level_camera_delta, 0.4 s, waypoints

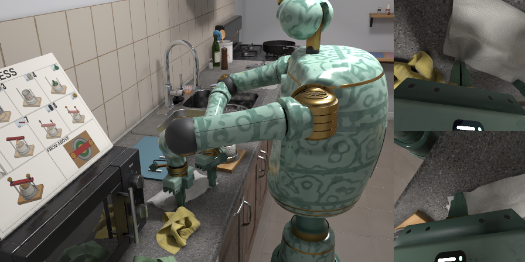R 30 711 1190, 3 100 -5, -76 -1 -65, 0. L -77 712 1059, 4 100 -1, 54 -1 84, 2. Base. Camera 726, -1 39 92, 100 4 0

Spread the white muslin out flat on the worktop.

R500492502501500501526 L503493503510500497498 B500500500
